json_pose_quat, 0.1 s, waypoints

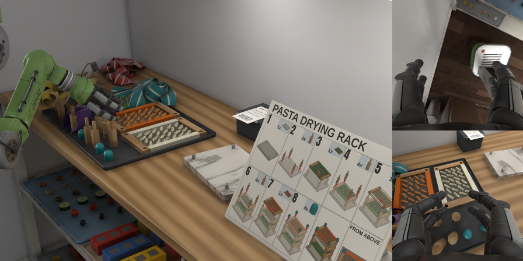R 481 -220 123, 59 -49 -64, -64 -77 0, 42, tips 18 -29 147, 18 29 147, -18 29 146, -18 -29 146. L 246 437 68, 0 0 -100, 0 -100 0, 126, tips 18 74 147, 18 -74 147, -18 -74 147, -18 74 147. Base. Camera -744 -1438 803, 73 55 -41, 58 -81 -5
{"right": {"position": [0.481, -0.220, 0.123], "rotation": [0.145, 0.853, -0.307, 0.397], "gripper": 0.042, "thumb": [0.018, -0.029, 0.147], "index": [0.018, 0.029, 0.147], "middle": [-0.018, 0.029, 0.146], "ring": [-0.018, -0.029, 0.146]}, "left": {"position": [0.246, 0.437, 0.068], "rotation": [0.001, 1.000, 0.000, -0.001], "gripper": 0.126, "thumb": [0.018, 0.074, 0.147], "index": [0.018, -0.074, 0.147], "middle": [-0.018, -0.074, 0.147], "ring": [-0.018, 0.074, 0.147]}, "base": [0.000, 0.000, 0.000]}

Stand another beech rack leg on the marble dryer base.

{"right": {"position": [0.479, -0.211, 0.121], "rotation": [0.141, 0.855, -0.300, 0.399], "thumb": [0.018, -0.029, 0.146]}, "left": {"rotation": [0.000, 1.000, 0.000, -0.001]}}
